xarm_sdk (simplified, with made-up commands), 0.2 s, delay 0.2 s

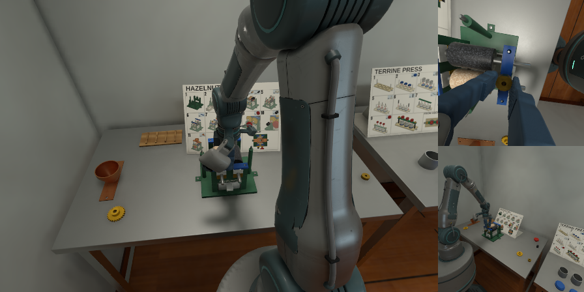R 433 78 158, 0 -1 -100, -99 13 0, 27. Base. Camera -80 147 713, 74 -6 -67, -9 -100 -2
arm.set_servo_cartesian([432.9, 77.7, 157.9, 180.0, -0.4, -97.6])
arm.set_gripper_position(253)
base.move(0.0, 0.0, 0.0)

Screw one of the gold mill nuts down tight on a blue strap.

arm.set_servo_cartesian([440.0, 87.2, 156.6, 180.0, 0.1, -152.4])
arm.set_gripper_position(0)
base.move(-0.1, 0.2, 0.0)
